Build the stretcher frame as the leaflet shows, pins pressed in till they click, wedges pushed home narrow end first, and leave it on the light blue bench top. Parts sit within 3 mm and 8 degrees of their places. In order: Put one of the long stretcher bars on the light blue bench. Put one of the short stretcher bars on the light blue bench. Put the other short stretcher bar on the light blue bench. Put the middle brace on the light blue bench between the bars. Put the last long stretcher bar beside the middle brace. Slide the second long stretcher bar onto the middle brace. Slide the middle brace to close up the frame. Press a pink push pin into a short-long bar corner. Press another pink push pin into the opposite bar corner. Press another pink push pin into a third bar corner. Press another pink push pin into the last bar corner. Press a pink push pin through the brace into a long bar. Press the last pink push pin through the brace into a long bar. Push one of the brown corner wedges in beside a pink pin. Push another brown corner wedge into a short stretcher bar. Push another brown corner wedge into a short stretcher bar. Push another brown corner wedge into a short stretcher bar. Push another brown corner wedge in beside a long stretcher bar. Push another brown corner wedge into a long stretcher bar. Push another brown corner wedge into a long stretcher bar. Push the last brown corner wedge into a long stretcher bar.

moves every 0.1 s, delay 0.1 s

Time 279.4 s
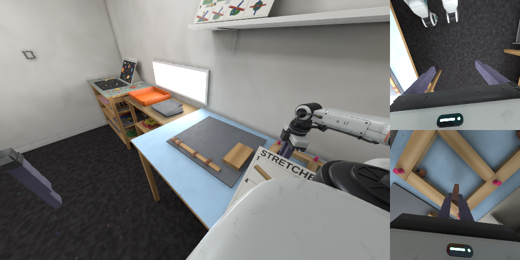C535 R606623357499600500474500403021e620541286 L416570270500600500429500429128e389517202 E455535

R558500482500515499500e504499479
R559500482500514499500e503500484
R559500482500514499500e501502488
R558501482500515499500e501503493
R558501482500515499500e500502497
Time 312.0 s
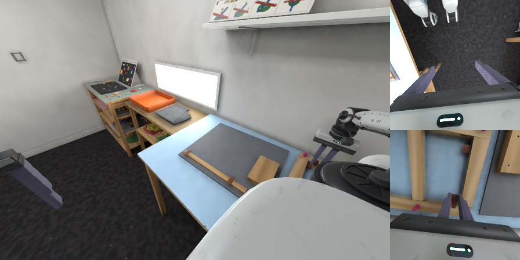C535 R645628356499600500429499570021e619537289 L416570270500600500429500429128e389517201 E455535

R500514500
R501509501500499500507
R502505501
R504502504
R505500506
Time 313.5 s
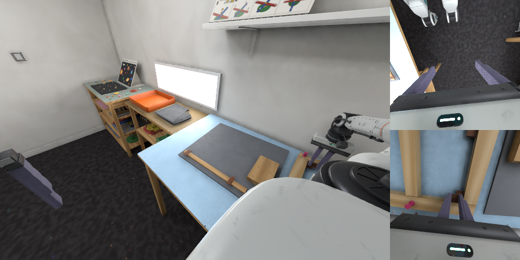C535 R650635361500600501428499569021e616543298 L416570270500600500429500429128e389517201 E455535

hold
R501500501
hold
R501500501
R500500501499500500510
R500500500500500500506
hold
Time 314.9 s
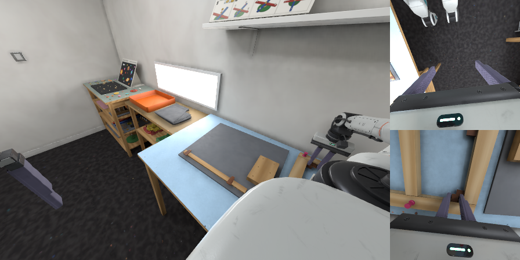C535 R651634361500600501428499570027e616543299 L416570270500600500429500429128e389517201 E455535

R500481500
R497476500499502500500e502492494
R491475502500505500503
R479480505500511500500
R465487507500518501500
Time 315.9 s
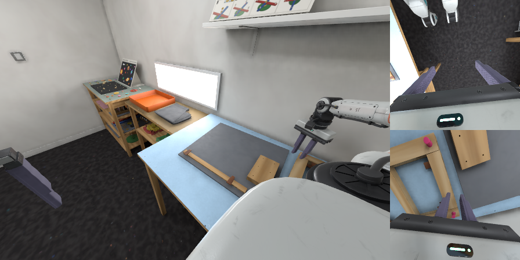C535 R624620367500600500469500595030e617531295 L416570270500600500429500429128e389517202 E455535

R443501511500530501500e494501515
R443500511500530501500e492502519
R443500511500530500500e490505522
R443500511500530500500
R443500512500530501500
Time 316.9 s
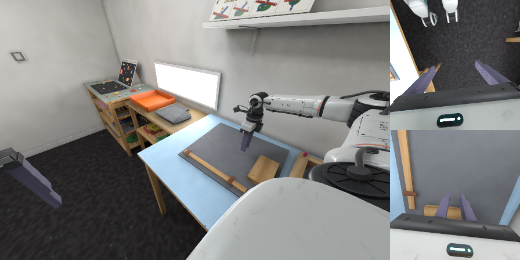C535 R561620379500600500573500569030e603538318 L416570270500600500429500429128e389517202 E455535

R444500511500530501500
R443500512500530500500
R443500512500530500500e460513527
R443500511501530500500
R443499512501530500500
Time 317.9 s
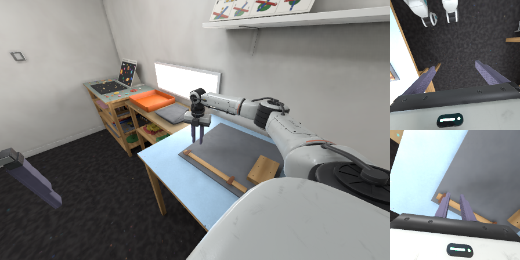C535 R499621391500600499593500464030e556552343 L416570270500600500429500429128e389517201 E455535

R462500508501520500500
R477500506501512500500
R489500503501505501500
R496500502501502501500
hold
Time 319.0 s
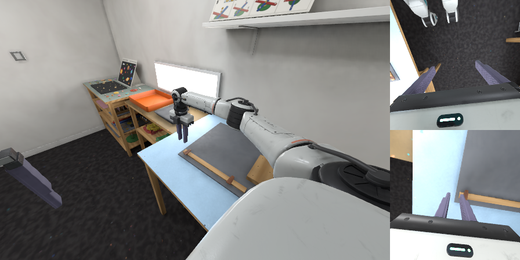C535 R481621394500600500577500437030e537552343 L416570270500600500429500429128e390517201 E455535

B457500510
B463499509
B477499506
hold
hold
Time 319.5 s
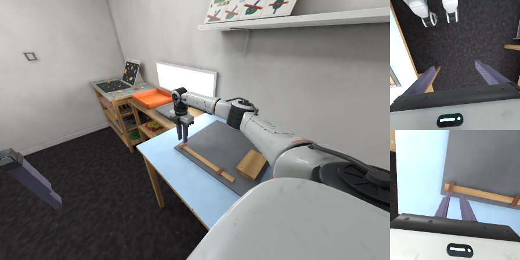C534 R480620394499600500578501437030e536552344 L416570270500600501429500429128e389517202 E455535

hold
hold
hold
hold
hold
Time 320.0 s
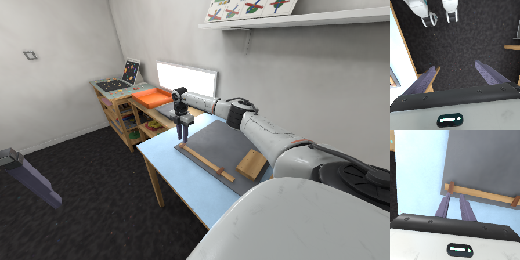C535 R481621394500600500577500437030e536552343 L416570270500600500429500429128e389517201 E455535

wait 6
R500500501
hold
hold
hold
R498501500
R497502502500501500500
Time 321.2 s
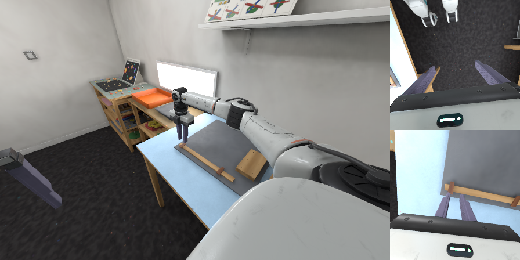C535 R481621394500600500577500437030e536552343 L416570270500600500429500429128e389517202 E455535

R495504504500503500500
R492507506500505500500
R493508505500504500500
R496507503500502500500
R499504502
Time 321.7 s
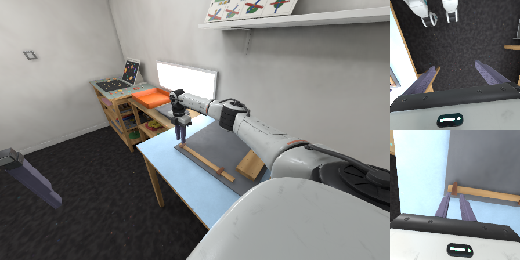C535 R478624396500600499574500433030e530553342 L416570270500600500429500429128e389517201 E455535

hold
R499500500
hold
hold
hold
R500503500
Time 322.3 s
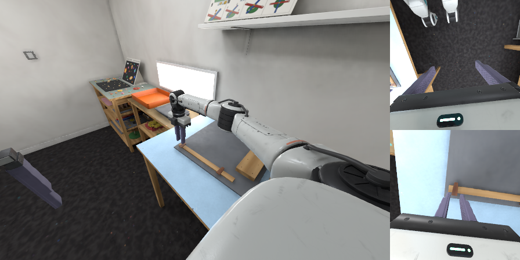C535 R477624397500600500574500432030e529553342 L416570270500600500429500429128e389517201 E455535

R500506500
R499512500
R498517500
R498518500
R499515500
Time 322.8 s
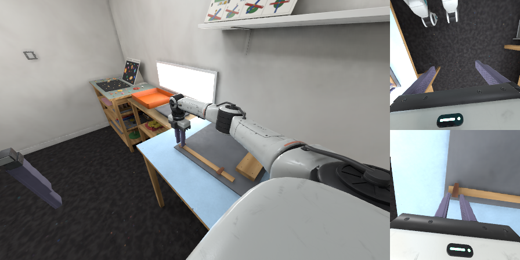C535 R477629397500600499574500432030e527555341 L416570270500600500429500429128e389517202 E455535

R499511500501500500500
R500507500
R501504501
hold
hold
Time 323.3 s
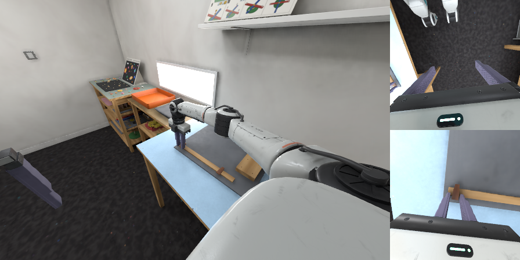C535 R477635397500600500574500432030e526557340 L416570270500600500429500429128e389517202 E455535

R500500500500500500470
hold
hold
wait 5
R500499500
R500496500
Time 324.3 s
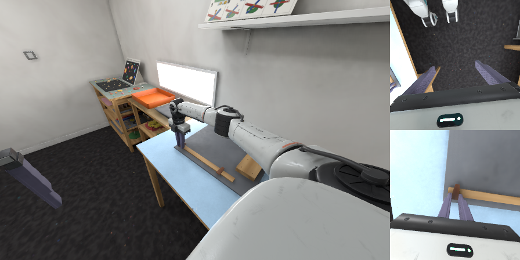C535 R477635397500600500574500432021e526557340 L416570270500600500429500429128e389517202 E455535

R502489500500499500500
R505484498500497500500
R515484493500490500500
R527487489500482500500
R539492485499476500500
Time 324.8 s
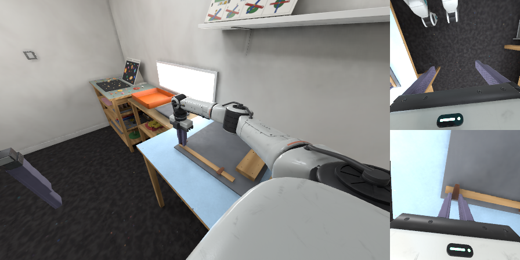C535 R480629396500600501578501438021e533555342 L416570270500600500429500429128e389517202 E455535

R546496481499471499500
R548498480499469500500
R548499480498469500500
R548499481498469499500
R548499481499468499500
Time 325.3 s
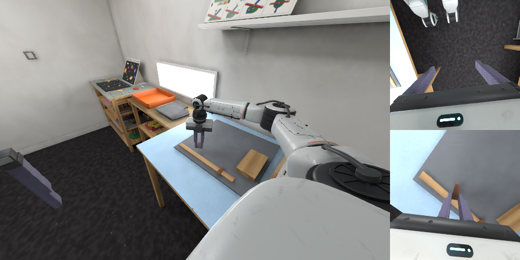C535 R506626385500600501600500491021e564553341 L416570270500600500429500429128e389517201 E455535

R549498480499468500500
R548498480499469500500
R548498481499469499500
R548499481499469499500
R548498481499469500500
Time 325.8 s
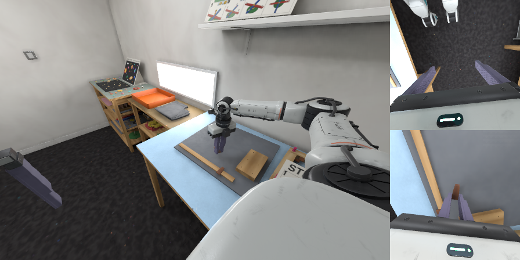C535 R532625375500600501587499549021e589546331 L416570270500600500429500429128e389517201 E455535

R548498481499469500500
R548498481499469500500
R547498481499469500500e526482468
R547498481500469499500
R547498481500469499500
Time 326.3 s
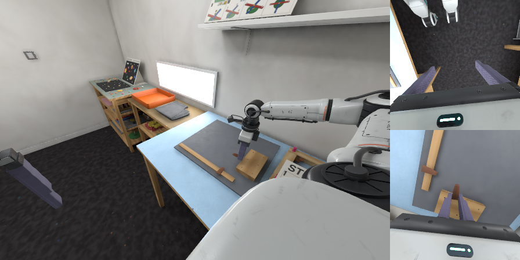C535 R559624365500600500545500589021e607535314 L416570270500600500429500429128e389517201 E455535

R548499480499469499500
R548498481499468500500
R548498481499468500500
R548498481499469500500e511491466
R548498482499469499500e510495466
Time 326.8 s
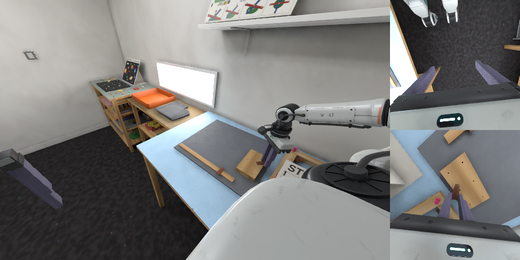C535 R585623354500600500487500599021e616525295 L416570270500600500429500429128e389517202 E455535

R548498482500469499500
R546499482500470499500
R541500483499472500500
R530503488499479500500
R519506493500487499500
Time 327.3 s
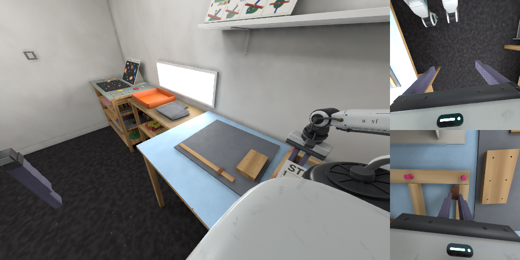C535 R609623345500600500438500579021e620523279 L416570270500600500429500429128e389517202 E455535

R509505497500494499500
R503502499
hold
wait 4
R500503500500499500507
R500507500
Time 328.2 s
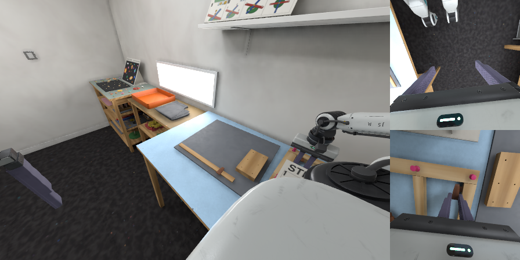C535 R613624344501600500432501573021e620523277 L416570270500600500429500429128e389517201 E455535

R501514500501499500500e501507502
R502519500501499500500e502510501
R501518500501499500500
R501514500
R499509499
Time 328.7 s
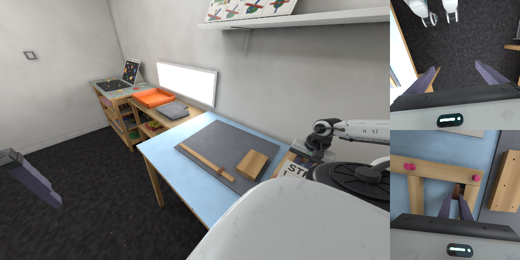C535 R613632343500600501430500572021e620527278 L416570270500600500429500429128e389517201 E455535

R498505498
R496502497
R494500494
R493500493
R493500493
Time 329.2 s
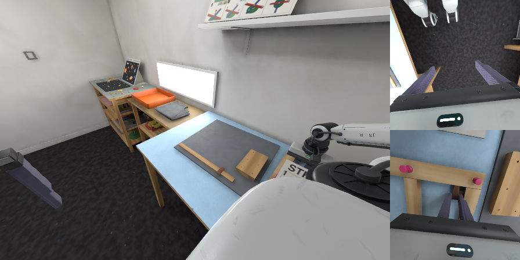C535 R612634342501600501430500572021e621527278 L416570270500600500429500429128e389517201 E455535

R493500493
R493500493
R495500495
R497500497
hold
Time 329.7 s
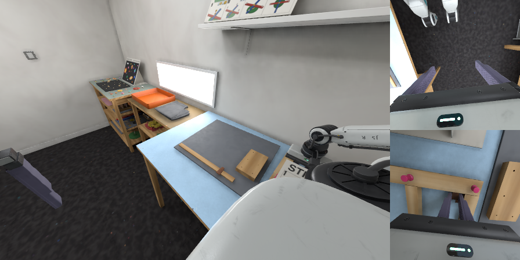C535 R608634339501600501430500572021e620525277 L416570270500600500429500429128e389517202 E455535

hold
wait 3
R499500500500499500510
R499500500500499500506
hold
hold
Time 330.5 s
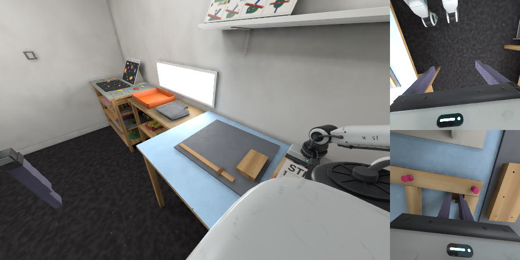C535 R608634338501600501430500571021e620525276 L416570270500600500429500429128e389517201 E455535

hold
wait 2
R500498500
R500492500
R501485500
R500479501500501500500e500496491
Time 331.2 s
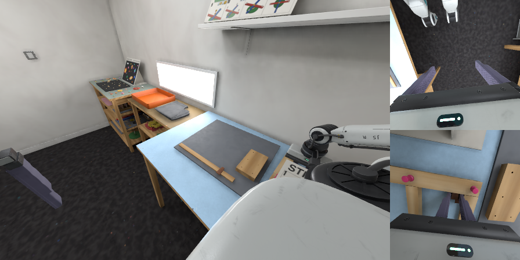C535 R607633338501600501430500571027e620524276 L416570270500600500429500429128e389517201 E455535

R497474502500503500500
R490477507500508500503
R481484514500515500500
R472492522500522500500
R466497526500527501500
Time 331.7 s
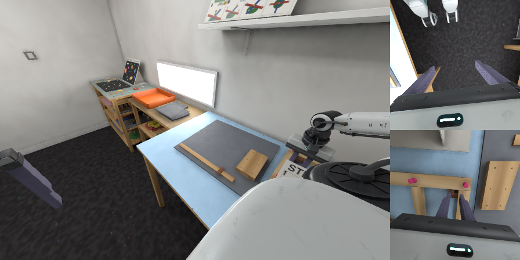C535 R603621342501600501439499580027e620521275 L416570270500600500429500429128e389517202 E455535

R463500528500529501500e494509537
R462501529500530501500e493512537
R462501529500531500500e491513537
R463500528500531500500
R462500529501530500500
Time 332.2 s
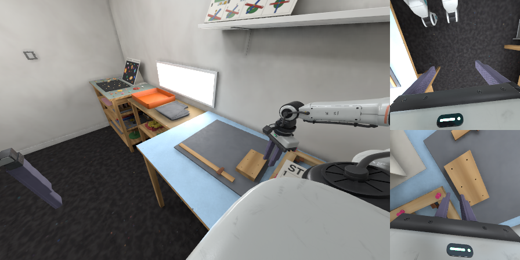C535 R583621356501600500490500599030e616525295 L416570270500600500429500429128e389517201 E455535

R462500529501530500500
R462501529501530501500
R462501529501531501500
R462500529501531500500
R462500529501530500500
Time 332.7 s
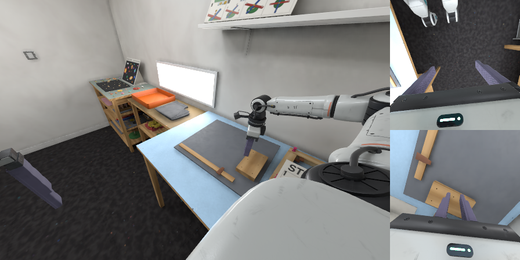C535 R562621372500600500546500589030e606534314 L416570270500600500429500429128e389517201 E455535

R462500529501530500500
R462500528501530500500
R463500528501530500500
R463501529501530500500
R462500529501530500500e459513523
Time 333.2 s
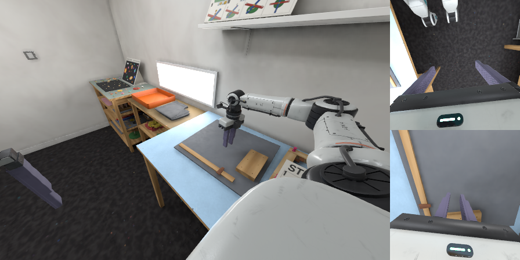C535 R542621388501600500587500550030e589546331 L416570270500600500429500429128e389517201 E455535

R462500529501530500500
R465500527501528500500
R471501522501524500500
R480500516501517500500
R490500509501508500500
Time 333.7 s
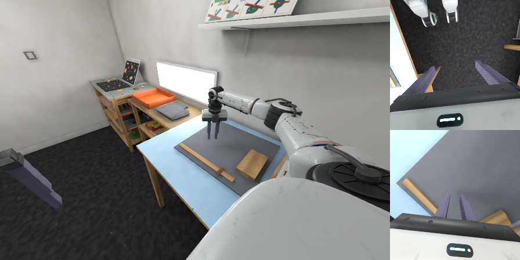C535 R522621402500600499600500499030e565552341 L416570270500600500429500429128e389517201 E455535

R497500504501503500500
hold
hold
hold
B493500500
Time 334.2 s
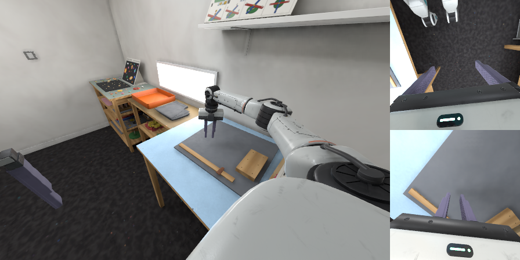C535 R519621404500600500600500490030e561552342 L416570270500600500429500429128e389517201 E455535

B481500500
R501499499 B468500500
B456500501
B447500501
B441500501
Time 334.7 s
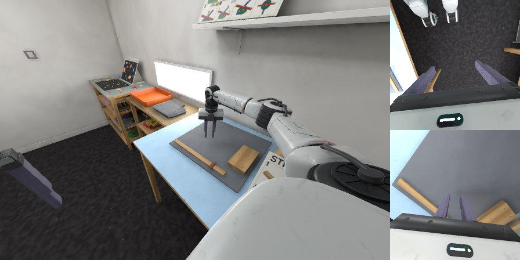C535 R520621404501600500600499491030e559552344 L416570270500600500429500429128e387517203 E455535

B438500500
B439500501
B442500501
B449500501
B458500500
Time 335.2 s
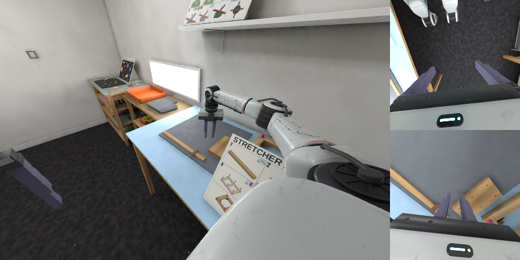C535 R519621404500600500600500491030e559552344 L416570270500600500429500429128e387517204 E455535

B470500500
B483500500
hold
hold
hold
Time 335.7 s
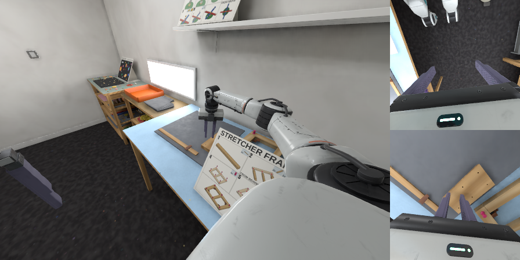C535 R519621405500600500600500491030e561552342 L416570270500600500429500429128e389517202 E455535

hold
hold
hold
hold
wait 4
Re501496500
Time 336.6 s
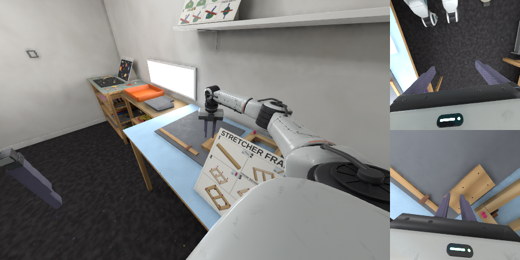C535 R519621404500600500600500491030e561552342 L416570270500600500429500429128e389517201 E455535

Re501491501
Re501488501
Re501487501
hold
Re499491501
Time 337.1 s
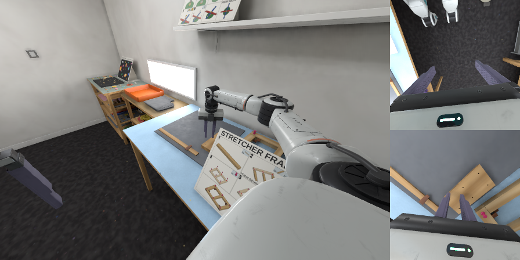C535 R519621404500600500600500491030e561548343 L416570270500600500429500429128e389517202 E455535

Re499487501
Re499486501
hold
hold
hold
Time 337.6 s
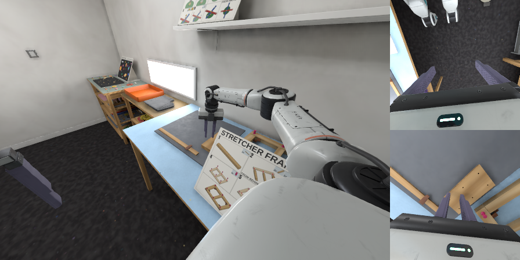C535 R519621404500600500600500491030e561542343 L416570270500600500429500429128e389517201 E455535

R498500499500501500500
R493500497500504500500
R481501493500511500500
R468501488500518500500
R457502483500524500500
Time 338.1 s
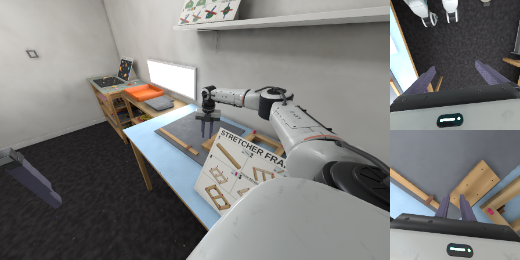C535 R513621402500600500598500479030e560542343 L416570270500600500429500429128e389517202 E455535

R450502480500528500500
R450503480500528500500
R455504482499525500500
R470506487499518500500
R484506493500510501500
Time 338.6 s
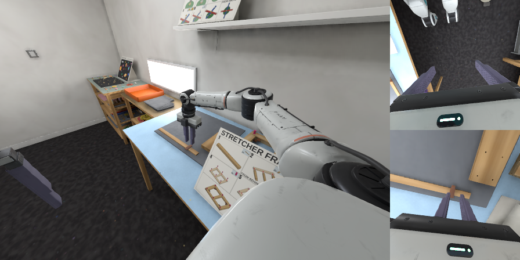C535 R489623392501600499577499436030e546543345 L416570270500600500429500429128e389517202 E455535

R494505498500504501500
R498502499
R499501500500500500500
hold
hold
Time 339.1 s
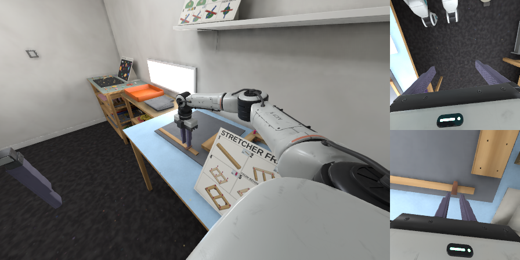C535 R486625391500600499573499432030e543544345 L416570270500600500429500429128e389517202 E455535

hold
R500502500
R500505501
R500512501
R499517502
R499517502
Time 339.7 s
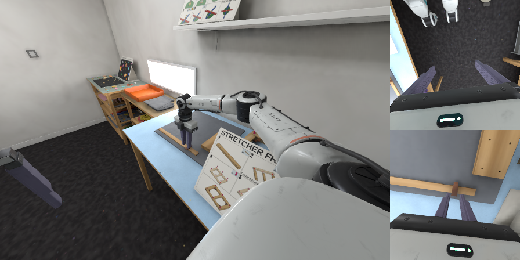C535 R486628391500600499573499432030e543545344 L416570270500600500429500429128e389517202 E455535

R499514501
R500510500
R500507500
hold
R500501500
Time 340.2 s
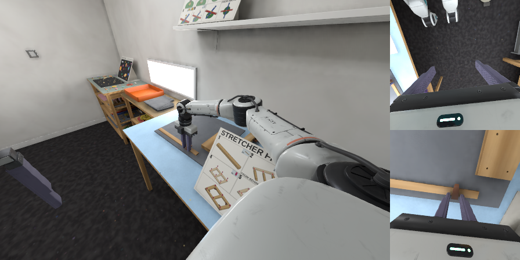C535 R486635392500600499573499432030e541549344 L416570270500600500429500429128e389517201 E455535

R500501500501500500470
hold
hold
hold
hold
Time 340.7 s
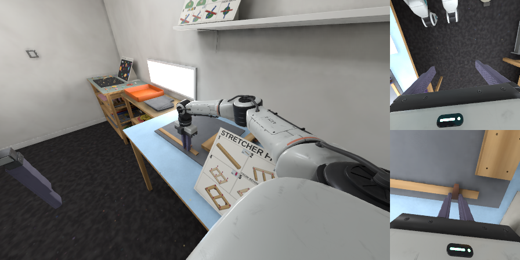C535 R486635392500600500573500432021e541548344 L416570270500600500429500429128e389517202 E455535

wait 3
R500499500
R500496500
R500488500
R501479501e503487501
R505475502500497500500
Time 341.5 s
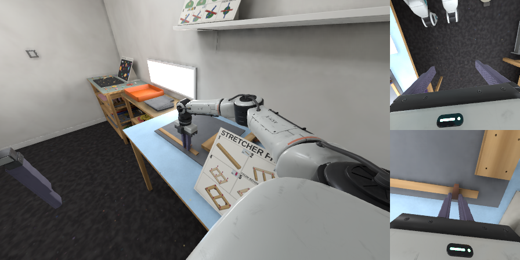C535 R486632392500600500573500432021e542547344 L416570270500600500429500429128e389517201 E455535

R513477504499493500500
R527484509499485500500
R541490515500478500500
R550496519500473500500
R553498519500470500500
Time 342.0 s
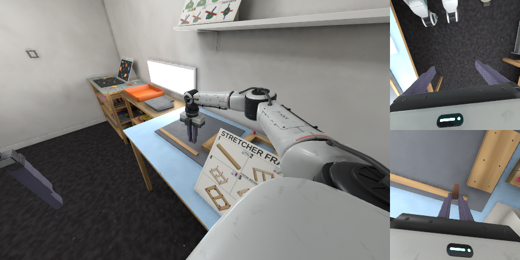C535 R497623396500600500586500449021e551543344 L416571270500600500429500429128e389518201 E455535

R553499513500469500500
R552498504500469499500
R548498491500468499500
R545498479500468500500
R544498472500469500500
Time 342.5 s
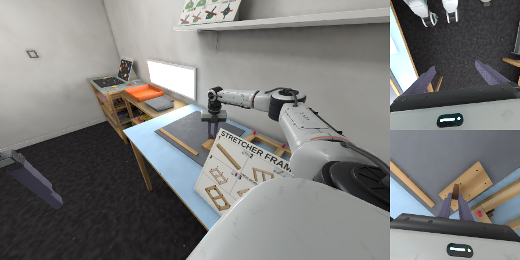C535 R525622400500600500600500505021e570543340 L416571270500600500429500429128e389518201 E455535

R544498470499469500500
R543498469499469500500
R543498469499469500500
R543498469499469499500e536502467
R544498469498468499500e533503465
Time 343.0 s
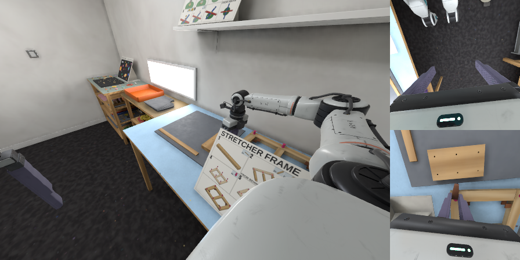C535 R549621384500600501580499560021e596542325 L416571270500600500429500429128e389518201 E455535

R544498469499468500500e530503462
R543498469499469500500e529503459
R543499469499469500500e525503459
R543499469499469500500e522501458
R543498470499468500500e518500459
